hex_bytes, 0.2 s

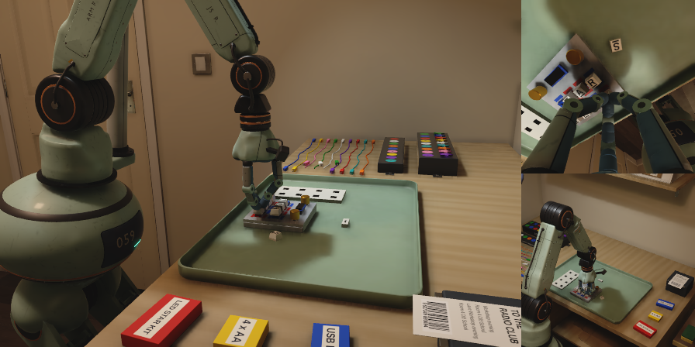R -14 296 847, 0 100 0, -100 0 -4, 0, tips 0 -8 147, 7 5 147, -5 3 145. Base. Camera 352, -1 27 96, 100 4 0

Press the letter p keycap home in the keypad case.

8028007358017F37E2FFD800800800800800800800800800800800800
